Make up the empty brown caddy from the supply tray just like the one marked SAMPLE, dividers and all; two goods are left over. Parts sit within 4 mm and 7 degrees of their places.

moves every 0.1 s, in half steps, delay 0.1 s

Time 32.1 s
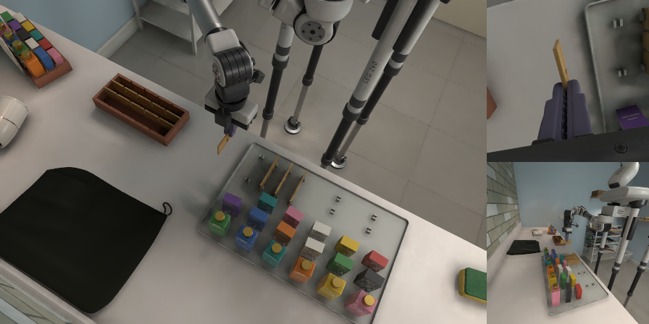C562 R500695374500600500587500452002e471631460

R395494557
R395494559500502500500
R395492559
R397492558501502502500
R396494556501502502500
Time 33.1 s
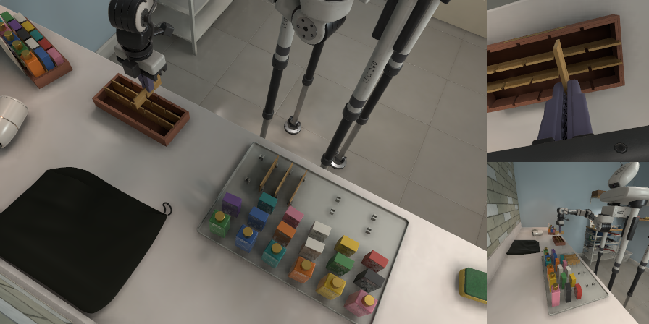C562 R446692403500600500586500449002e481639487

R402506554500502500500
R422534541
R449556527
R475558513
R491542505
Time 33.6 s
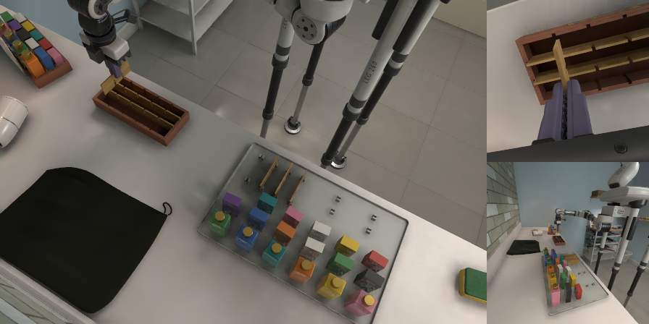C562 R425697415501600499585499448002e480644486

R500522500
hold
hold
hold
R501504497500498500500
R501508497
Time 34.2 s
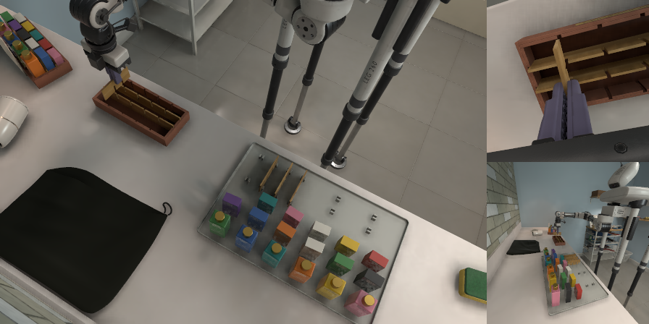C562 R424703415500600499585500448002e480646487

R502514499500498500500
R500514500
R500518500
R500518500
R500518500
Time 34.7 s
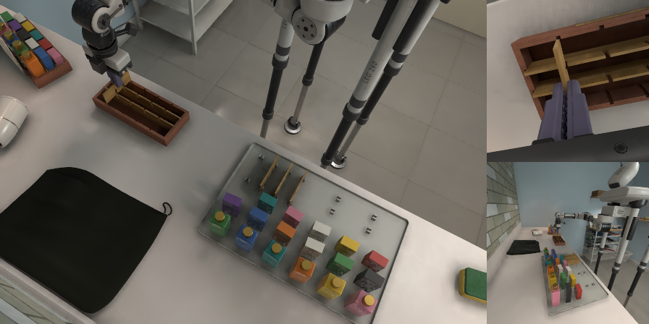C562 R424706415500600500586500449002e480648487

R500518500
R500516500e497516499
R500516500
R500516500
R500516500
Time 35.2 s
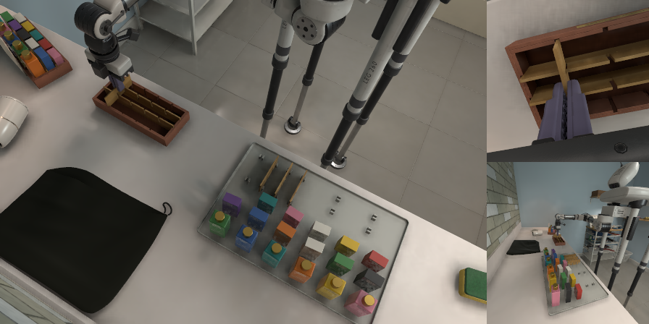C562 R424710415500600499586500449002e479651487

R500510500
hold
hold
R500508500
R500516500
R500518500
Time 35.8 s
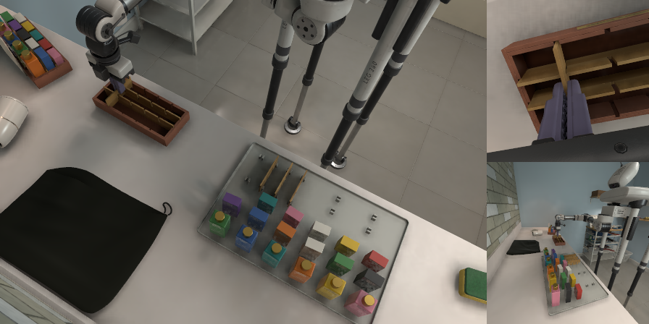C562 R424713415500600499586500449002e479652487

R500514500
R500510500
R500506500500498500512
hold
R500500500500500500500
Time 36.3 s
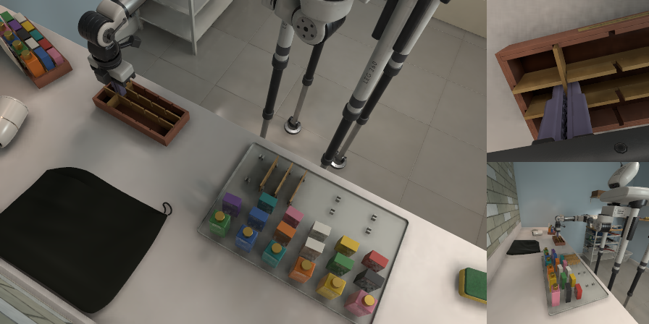C562 R424716415500600500586500449002e479654487

hold
hold
hold
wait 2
R500488500
R500472500
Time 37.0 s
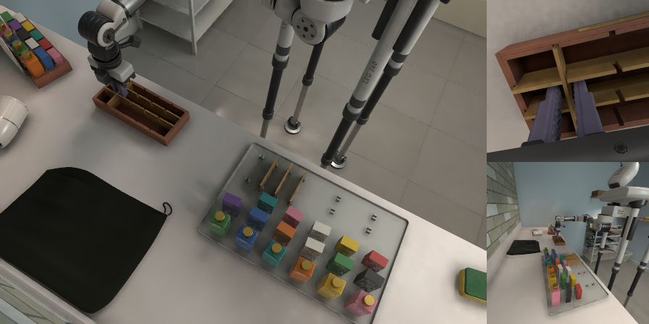C562 R424716415500600500586500449014e479654487

R502442499
R510422497
R535420481
R563436465
R585464451
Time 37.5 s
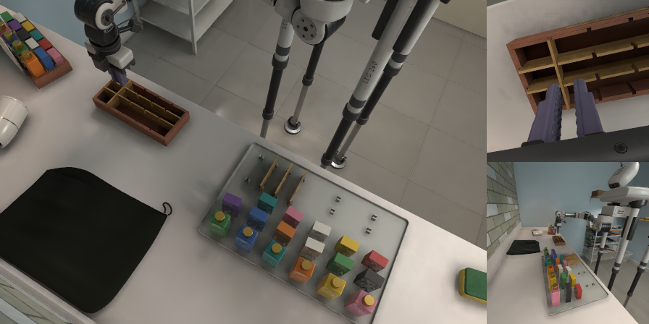C562 R429700413500600499586500450014e480646487

R598488446
R601500443
R603502442500498500500
R603500442
R604500444499498498500
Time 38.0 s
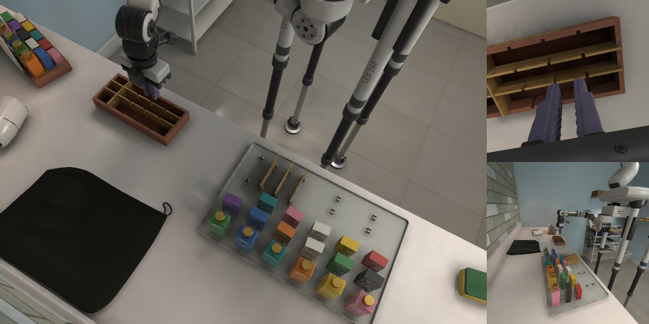C562 R453698399499600500587501450014e481641486

R601500443
R603502442e477492456
R603500442e475490448
R604500444e475486439
R602500445501498497500e473484431
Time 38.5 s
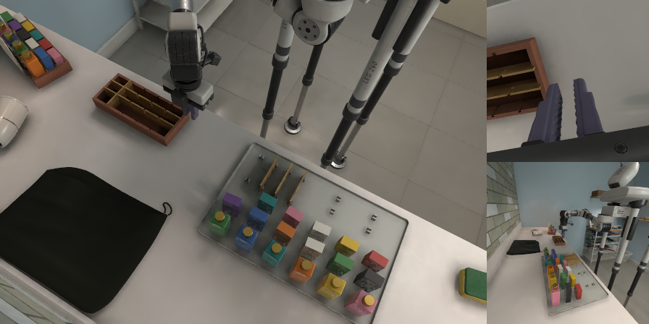C562 R480698385500600500587500451014e476638477

R601500443
R603500442
R603500442
R604500444
R604502444
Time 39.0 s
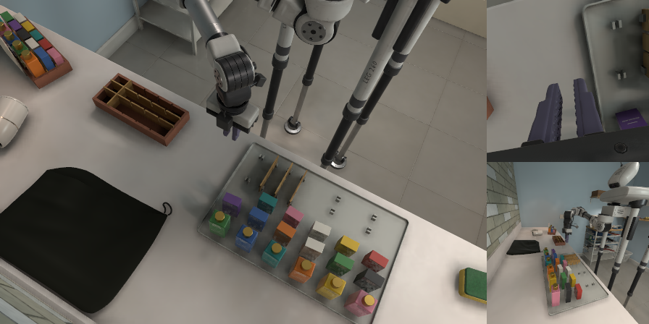C562 R506698371500600501587500451014e470633456

R602508445500498500500
R595516448
R572540460
R545562474
R521560489
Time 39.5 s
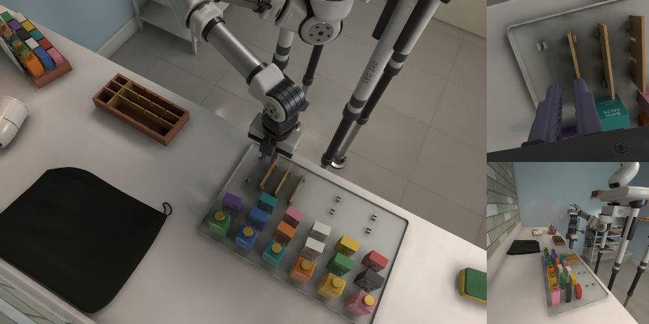C562 R528703359500600501588501452014e470628427

R507542496
R500520500
hold
hold
hold
R498510501
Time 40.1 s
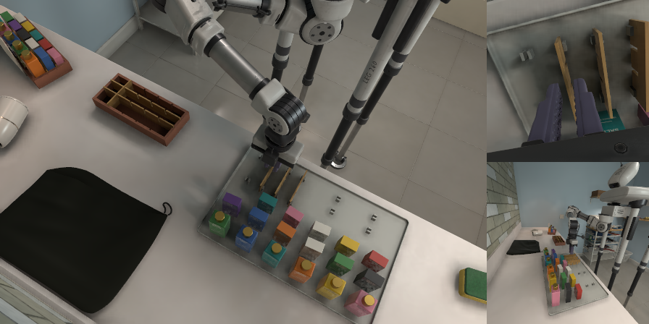C562 R530711358500600501588500452014e469632422

R498520501
R500526500
R500524500
R500520500
R500514500
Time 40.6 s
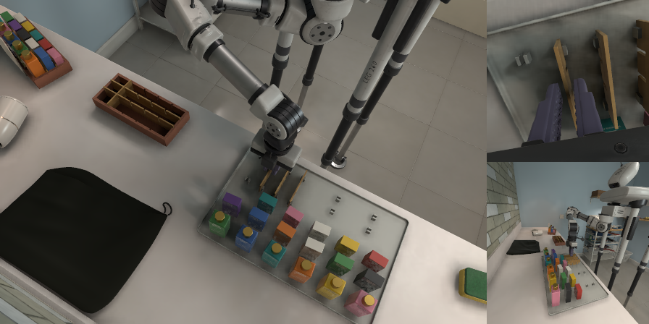C562 R529716358500600501588500452014e469634421

hold
hold
hold
R500500500499500498486
hold
hold
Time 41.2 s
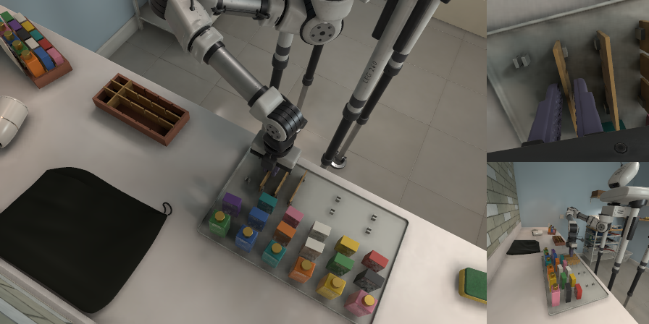C562 R529717358501600501588500452014e469635421

hold
hold
hold
hold
hold
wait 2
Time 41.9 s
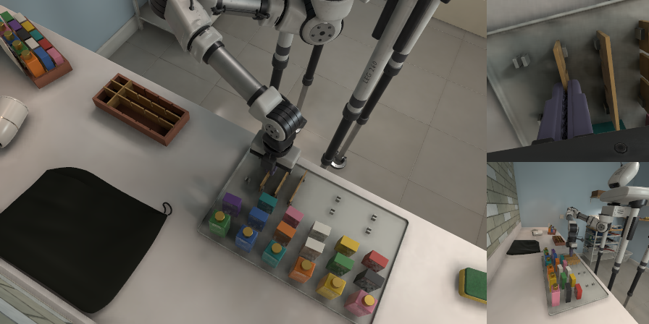C562 R529717358501600501588499452002e468635421

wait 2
R500486500e501500502
R500470500e502492508
R498442501e507476514
R493422504e508466525
R470414516e505468554
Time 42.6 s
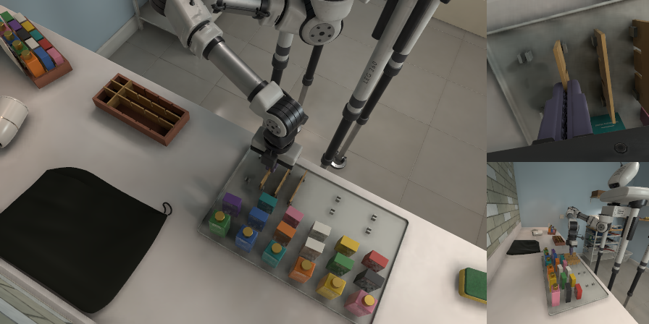C562 R529711358501600501588499452002e469633423

R443426530e501480583
R418452545e499498606
R402478554501502502500e499514615
R396492556e505520617
R396496556500502500500
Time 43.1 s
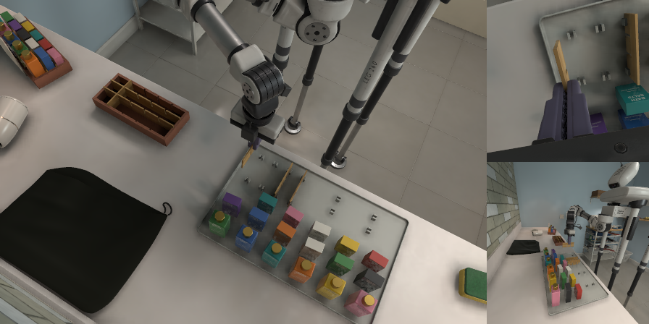C562 R514696366501600500588499452002e469630444

R397494558
R395494557500502500500
R395494557501502502500
R396496556
R399494557501502502500
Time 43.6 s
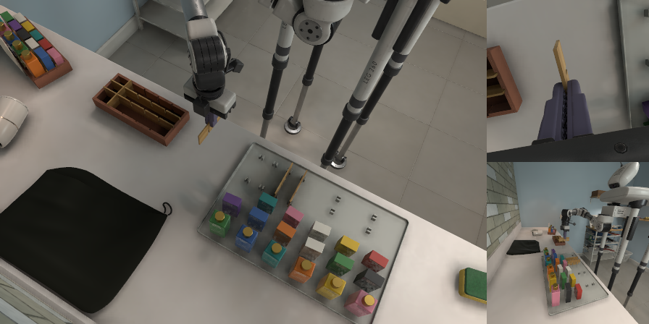C562 R488694380501600500587499450002e473636470

R399494557
R396494556500502500500
R396494556
R396494556500502500500
R399496557501502502500
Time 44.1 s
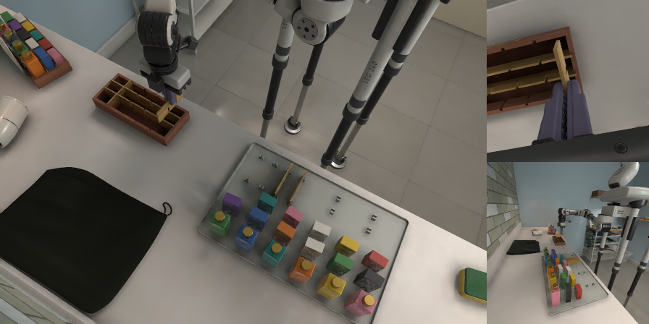C562 R462693394502600499586498449002e479639483

R398500555501502502500
R403508553
R425532542
R451558528501502502500e497536506
R477558512e495536503
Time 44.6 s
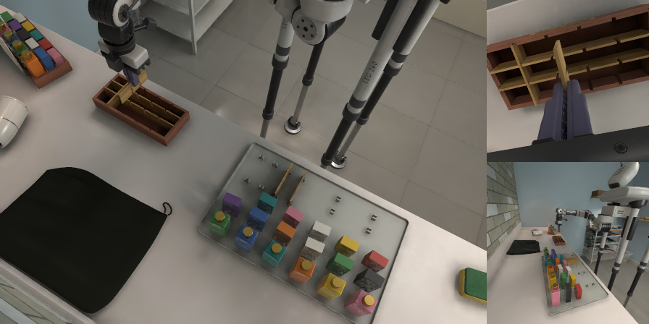C562 R437695408502600499586498448002e481643487

R492542502
R499520498
hold
hold
hold
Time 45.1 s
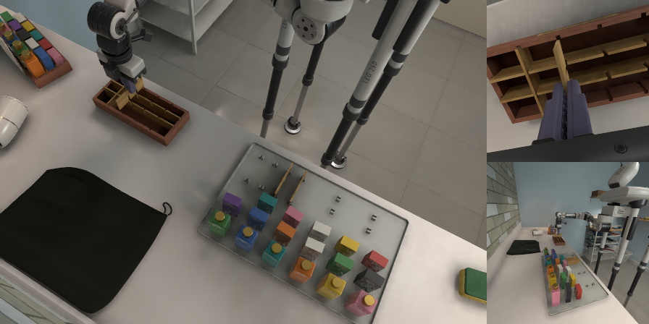C562 R434704409501600500585499448002e480648487

R500504500500498500500
R502510499500496500500
R502516499
R500518500
R498518501
R500518500
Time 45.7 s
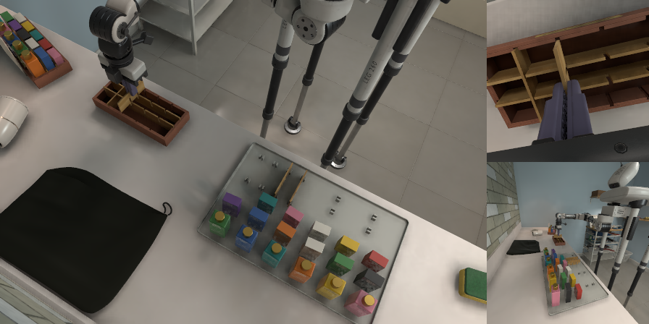C562 R434707409501600500586499449002e480649487

R500516500
R500516500
R500516500
R500516500
hold
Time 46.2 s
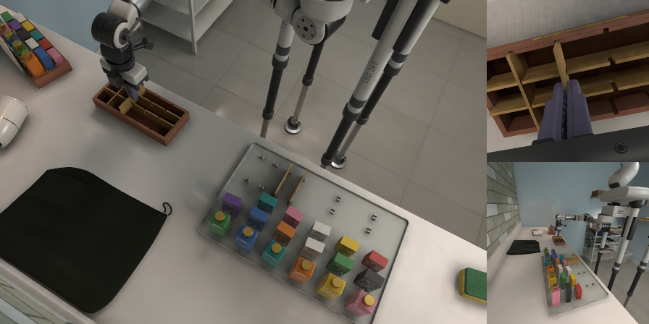C562 R434711409501600500586499449002e480652487

hold
hold
R501508502
R501516502
R500518500
R500514500
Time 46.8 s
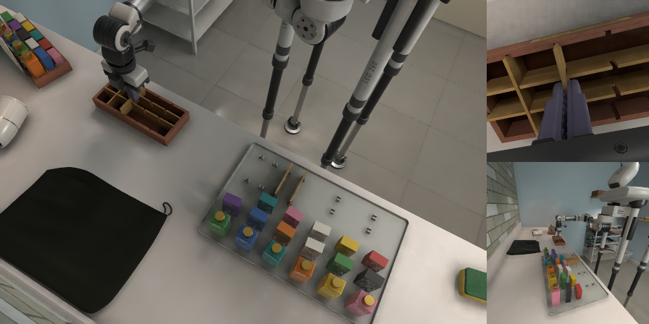C562 R435714409501600500586499449002e480653488

R500510500
R500506500500500500512
hold
hold
hold
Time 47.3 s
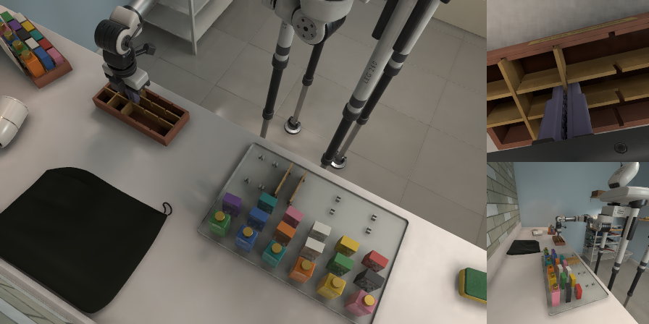C562 R434716409501600500586499449002e479654487

hold
hold
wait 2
R500488500
R500472500
R502444499
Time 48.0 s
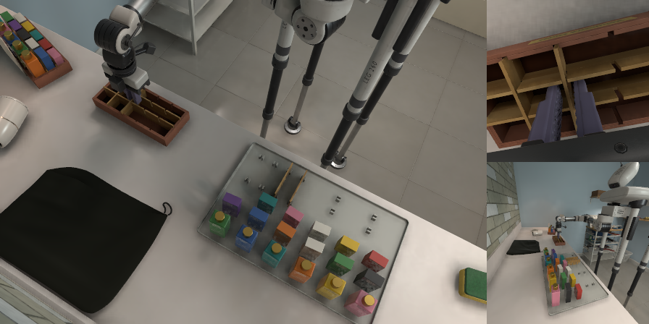C562 R434714409501600500586499449014e479654487

R507424496
R534420482
R561436466
R586464453500498500500
R596486446
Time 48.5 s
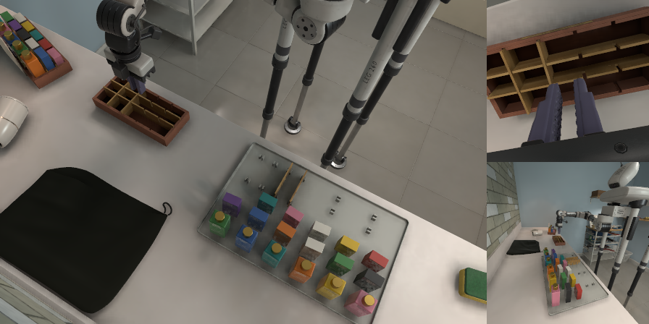C562 R443698405500600500586500449014e480645487

R601500443
R601500443
R602502445
R602500445499498498500e479494459
R602500445
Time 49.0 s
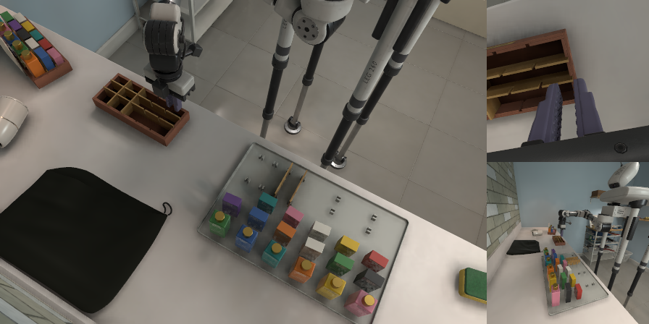C562 R469697391500600500587500450014e478641482

R601500443
R601502443
R601502443
R602500445
R602500445500498500500
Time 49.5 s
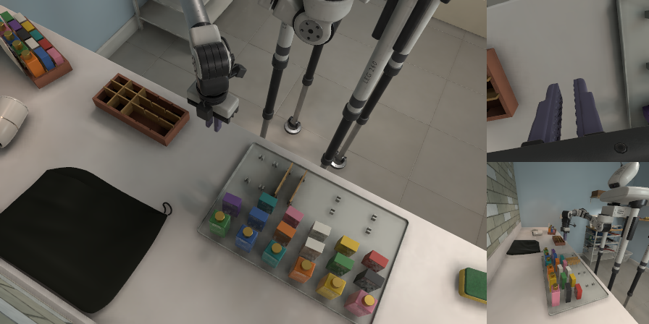C562 R494698377500600500587500451014e472637466

R602500445
R601500443
R602500445
R602502445501498497500
R600508445e510492377
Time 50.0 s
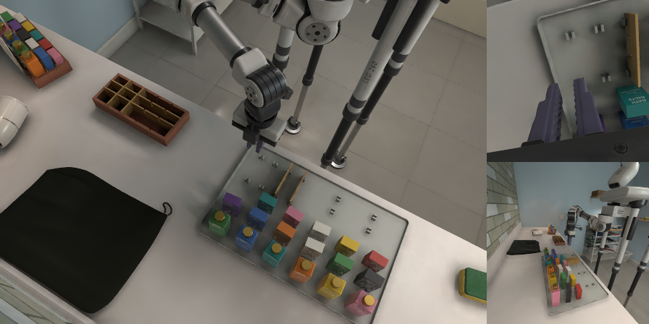C562 R520698363500600501587500451014e469630440

R595518448e515498382
R572542460
R543560475
R519558490
R505540497
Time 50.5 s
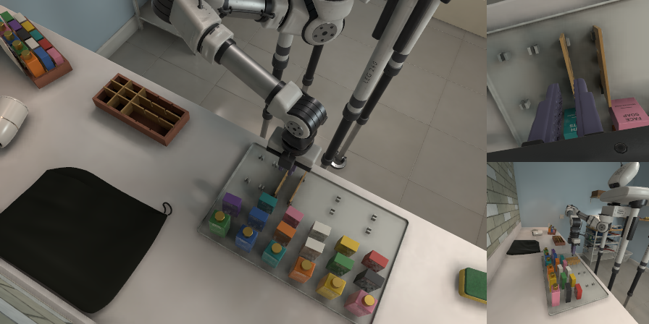C562 R538707353501600501588500452014e472630413

R500520500
hold
hold
hold
R500510500
R500522500
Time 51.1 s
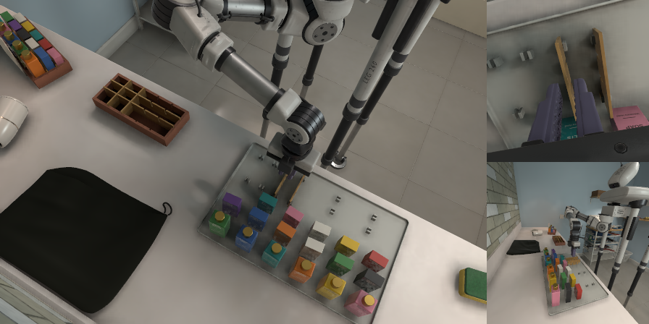C562 R539711353501600501588500452014e472633411

R500528500
R500526500
R500520500
R500512500
R500506500
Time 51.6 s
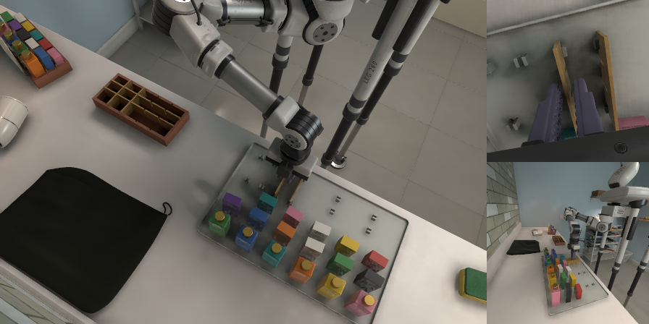C562 R539717353501600501588500452014e471635410

hold
hold
R500500500500500500486
hold
hold
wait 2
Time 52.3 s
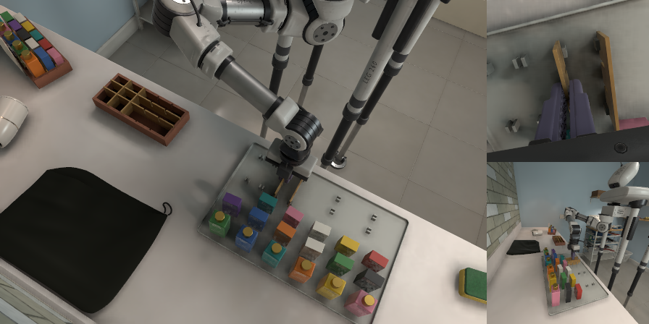C562 R539717353501600501588500452003e471636409

hold
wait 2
R500488500
R500470500
R498442501
R493422504
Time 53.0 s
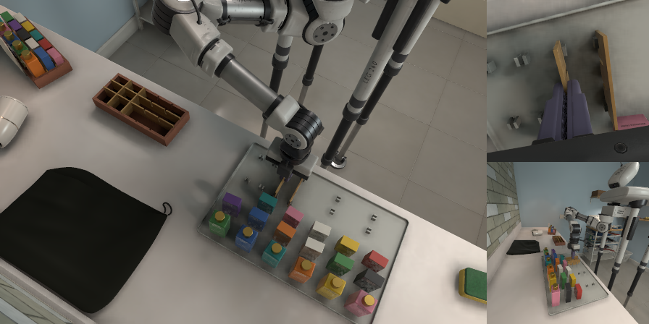C562 R539715353501600501588500452002e471634410

R472416515
R445426529e489480582
R419452544e482500609
R403478553500502500500e485514618
R398492555e489520625
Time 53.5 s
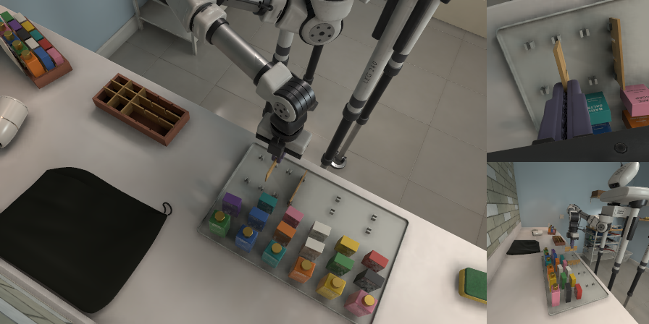C562 R529697358501600500588499452002e470628426

R396494556e499518620
R398494555e506520612
R396494556501502502500e513522606
R396494556
R396494556
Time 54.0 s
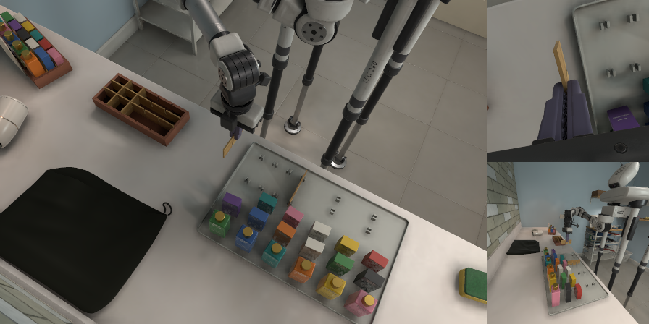C562 R503695372501600500587499451002e470634456

R398494555500502500500
R398494555
R398494555
R398496555501502502500
R398496555
